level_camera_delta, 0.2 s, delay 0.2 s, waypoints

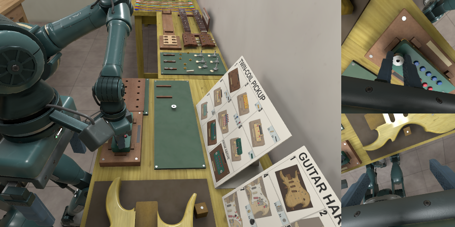R -148 308 177, 0 100 0, -7 0 -100, 110. L -135 550 450, 1 100 0, -54 1 84, 19. Base. Camera 1471, 3 68 73, 100 -5 0

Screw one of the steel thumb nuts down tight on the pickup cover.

R500500500 L500501499502605500495 B500500500
